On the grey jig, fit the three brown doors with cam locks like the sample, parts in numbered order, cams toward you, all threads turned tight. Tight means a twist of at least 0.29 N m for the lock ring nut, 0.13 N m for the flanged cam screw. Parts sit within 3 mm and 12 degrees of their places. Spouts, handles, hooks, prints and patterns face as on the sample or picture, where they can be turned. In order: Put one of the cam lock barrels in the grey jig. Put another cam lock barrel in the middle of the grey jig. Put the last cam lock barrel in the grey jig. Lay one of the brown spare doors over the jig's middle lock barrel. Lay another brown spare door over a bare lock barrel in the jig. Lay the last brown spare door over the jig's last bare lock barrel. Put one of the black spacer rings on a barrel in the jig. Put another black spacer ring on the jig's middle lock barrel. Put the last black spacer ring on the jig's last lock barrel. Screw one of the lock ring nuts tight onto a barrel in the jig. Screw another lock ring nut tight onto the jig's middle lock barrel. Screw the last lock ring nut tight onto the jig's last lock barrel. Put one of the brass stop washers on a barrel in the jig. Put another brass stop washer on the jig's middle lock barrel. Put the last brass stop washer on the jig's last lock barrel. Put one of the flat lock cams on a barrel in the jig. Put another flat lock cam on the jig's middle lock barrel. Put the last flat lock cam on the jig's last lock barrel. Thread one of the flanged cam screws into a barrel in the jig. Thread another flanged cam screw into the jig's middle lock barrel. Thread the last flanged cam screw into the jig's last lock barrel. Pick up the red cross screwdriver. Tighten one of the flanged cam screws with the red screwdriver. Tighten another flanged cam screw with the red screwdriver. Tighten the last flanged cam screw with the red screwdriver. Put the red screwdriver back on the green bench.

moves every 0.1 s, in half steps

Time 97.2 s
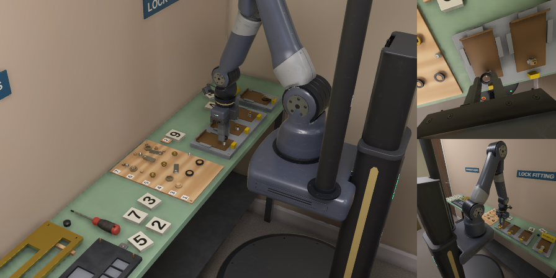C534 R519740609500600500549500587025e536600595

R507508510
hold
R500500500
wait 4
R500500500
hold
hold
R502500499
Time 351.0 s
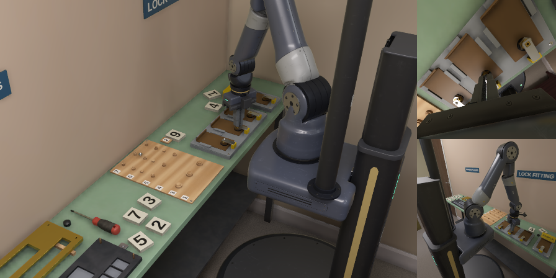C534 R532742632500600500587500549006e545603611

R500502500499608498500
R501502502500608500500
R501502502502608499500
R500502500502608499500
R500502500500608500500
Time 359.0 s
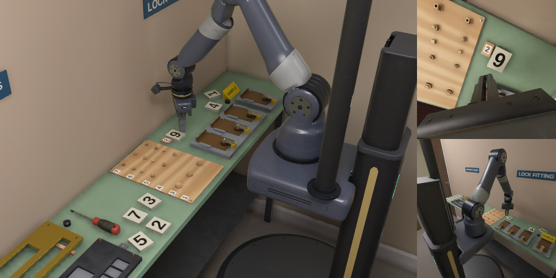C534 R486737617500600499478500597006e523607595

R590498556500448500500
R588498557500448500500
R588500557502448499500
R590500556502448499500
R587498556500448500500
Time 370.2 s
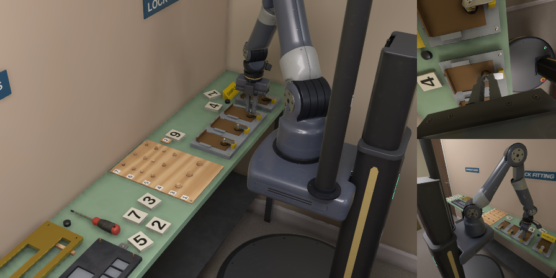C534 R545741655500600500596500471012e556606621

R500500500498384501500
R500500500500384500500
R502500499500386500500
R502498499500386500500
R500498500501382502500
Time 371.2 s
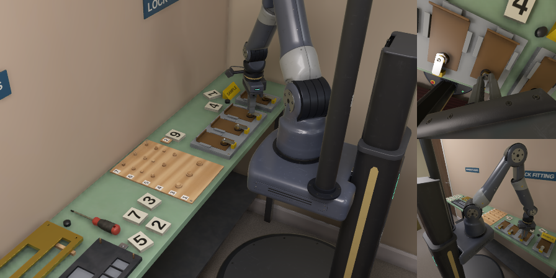C534 R545741655500600500471500596012e556606621

R500500500501382502500
R500500497500382503500
R502500499498384501500
R500500500500384500500
R500502500501392502500
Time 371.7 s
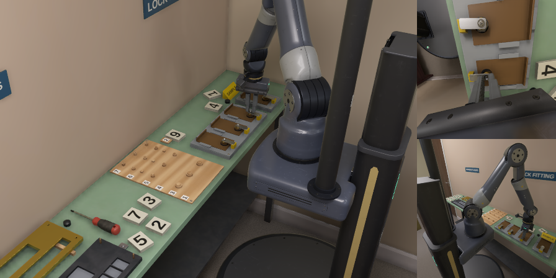C534 R545742655500600500402500520012e556606621

R502502499501432502500
R502500499500476500500
hold
hold
R500500500500500500488
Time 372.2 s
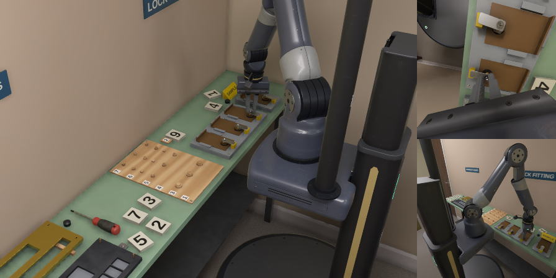C534 R545742655500600500400500500012e556606622

hold
hold
hold
R502500499500524500500
R502500499500568500500
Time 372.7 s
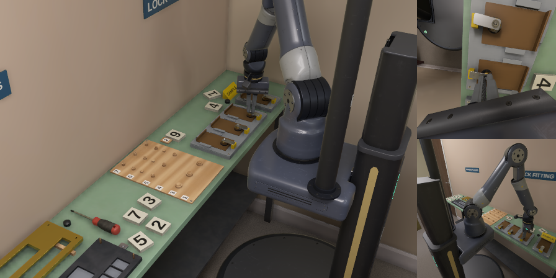C534 R544742655500600500401500513006e556606622

R502500499500598500500
R502500499500606497500
R502500499500606497500
R502500499500606500500
R502500499500606500500
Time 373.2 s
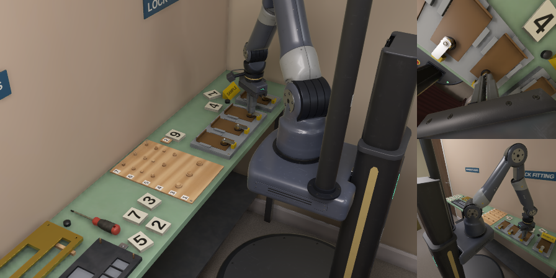C534 R545742655499600500457499590006e556606621

R500500500499606498500
R500500500499610498500
R500500500500606500500
R500500500502606499500
R500500500499608498500
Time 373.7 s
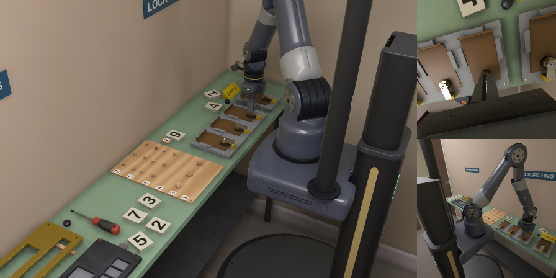C534 R545742655500600500553500585006e556606621

R500500500499610498500
R500500500500608500500
R500500500502606499500
R501500502502608499500
R501500502500606500500
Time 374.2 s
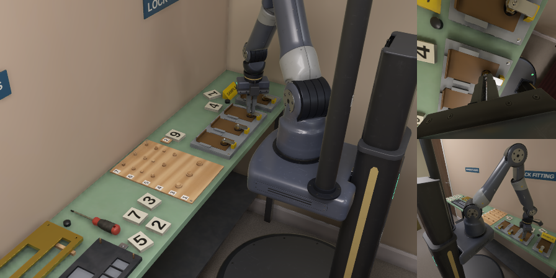C534 R544742655500600500600500501006e556606621

R503500500500608500500
R503500500499608498500
R503502500499608498500
R503502500500606497500
R503502500500610497500
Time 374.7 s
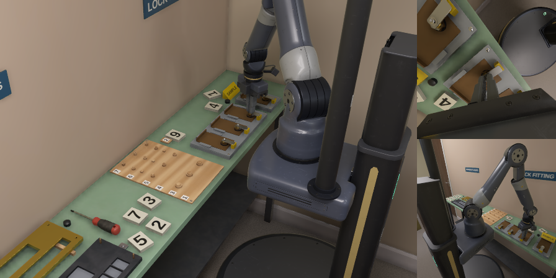C534 R544742655500600500554500416006e556606622

R503502500502606499500
R503502500500608500500
R503502500499608498500
R503500500499606498500
R502500499500606497500
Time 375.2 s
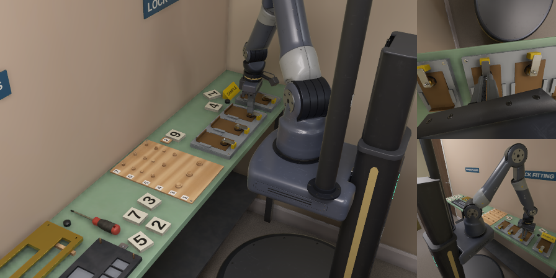C534 R544742655499600500459500409006e556606622

R502502499500608497500
R502502499500586500500
R502500499500542500500
hold
hold
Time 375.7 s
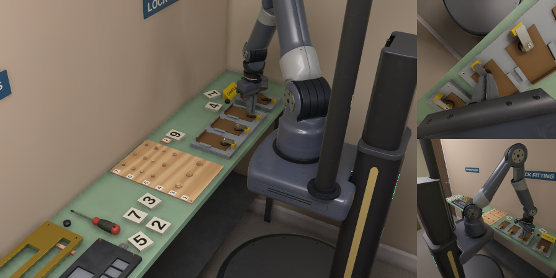C534 R544742655500600500420500440006e556606622

hold
R502500499500500500510
R502500499500500500506
R502500499
hold
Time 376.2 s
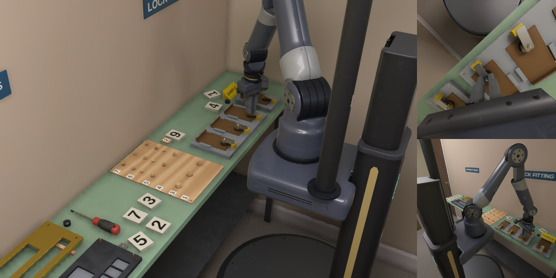C534 R545742655500600500420500440012e556606622

R500498500500474500500
R498496501500428500500
R498496501500396500500
R499496498498384501500
R500498497500384503500
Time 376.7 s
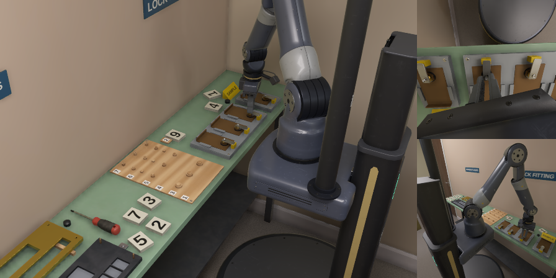C534 R544741655500600500487500401012e556606621

R502500499501384502500
R502500499500386500500
R500498500500384500500
R500498500498384501500
R500500500498386501500
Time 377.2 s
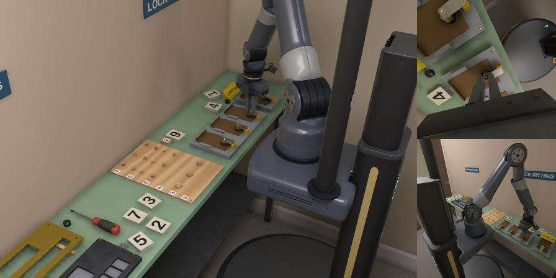C534 R544741655500600500581500442012e556606621

R500500500501384502500
R502500499501384502500
R502500499500384500500
R500500500500384500500
R500498500498384501500
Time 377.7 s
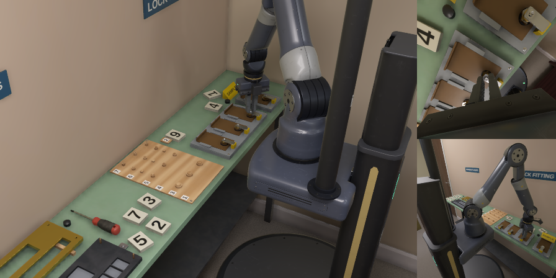C534 R544742655500600500590500543012e556606621

R500498500498382501500
R500500500500382500500
R500500497501386502500
R500500497501384502500
R502498499500384500500
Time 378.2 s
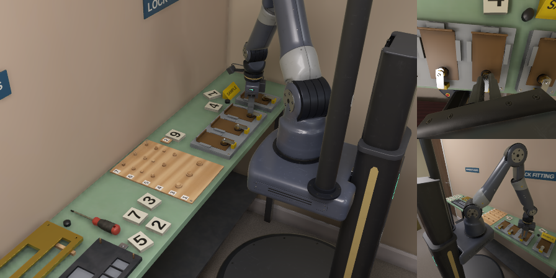C534 R544742655500600500503500600012e556606621

R500498500500384500500
R500500500500386500500
R500500500500386500500
R500500500498386501500
R500500500500386503500
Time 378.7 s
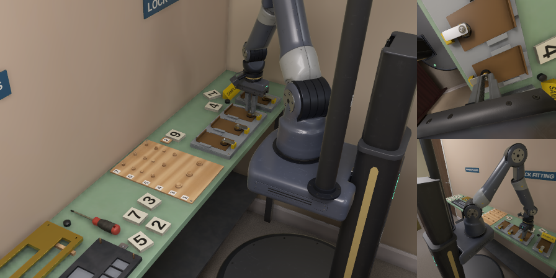C534 R544742655500600500413500549012e556606621

R502502499501386502500
R502500499500410500500
R500500500500454500500
R500500500
hold
R500500497500500500500
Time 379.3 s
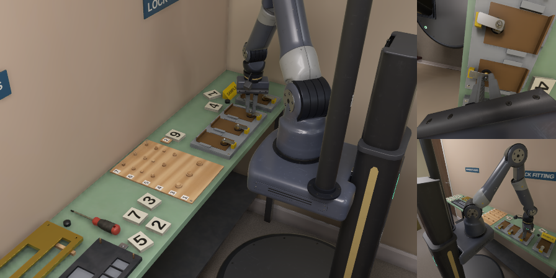C534 R544742655500600500400500500012e556606622

R502500499500500500488
R500498500
R500498500
hold
R500500500500524500500
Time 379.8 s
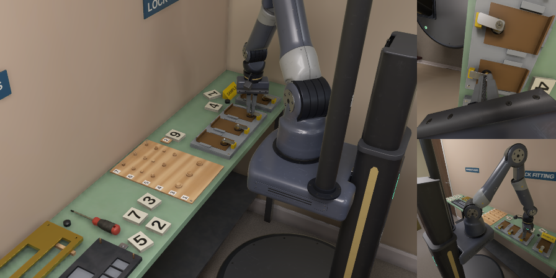C534 R544742655500600500400500500006e556606622

R500500500500566500500
R500500500500598500500
R500500500502608499500
R500500500502606499500
R500500500500608500500
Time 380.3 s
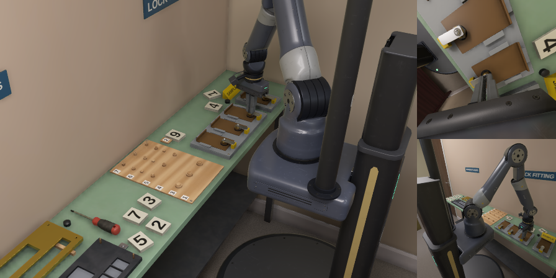C534 R544742655500600500432500573006e556606622

R500500500500608500500
R500500500499606498500
R500500500499608498500
R500500500500608500500
R500500500502608499500
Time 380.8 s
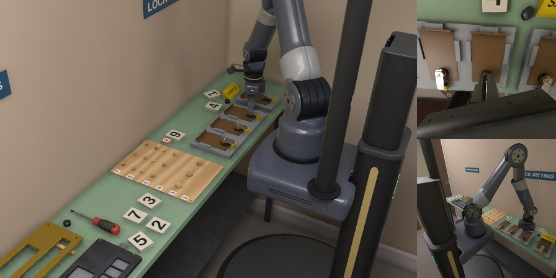C534 R544742655500600500525500597006e556607622

R500500500502608499500
R500500500500606500500
R500500500500606500500
R500500500499606498500
R500500500500608500500
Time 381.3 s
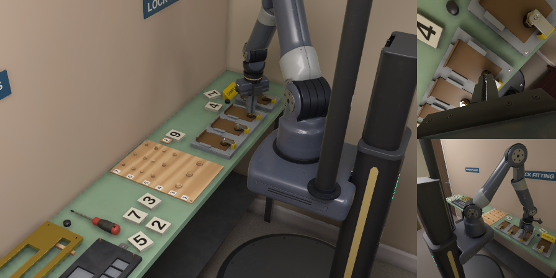C534 R544742655500600500595500530006e556607622

R500500500500606500500
R500500500500606500500
R500500500500608500500
R500500500500608500500
R500500500499608498500
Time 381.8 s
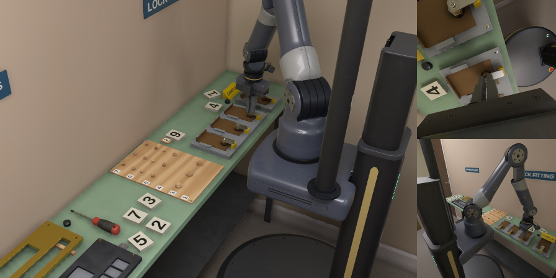C534 R544742655500600500577500436006e556607622

R500500500499606498500
R500500500502608499500
R500500500502608499500
R500500500500608500500
R500500500500608500500
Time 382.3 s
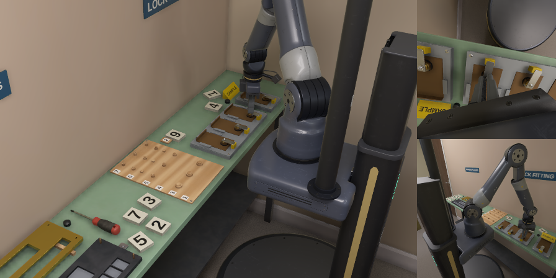C534 R544742655500600500487500401006e556607622

R500500500500606500500
R500500500500608500500
R500500500500584500500
R500500500500542500500
hold
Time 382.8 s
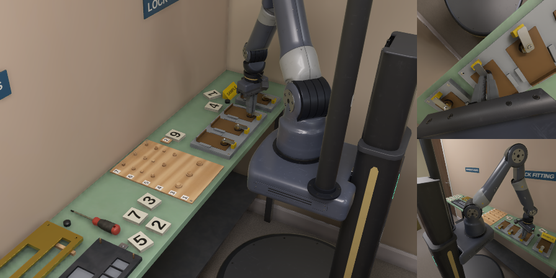C534 R544742655500600500421500438006e556607622

hold
R500500500500500500510
R500500500500500500506
hold
hold
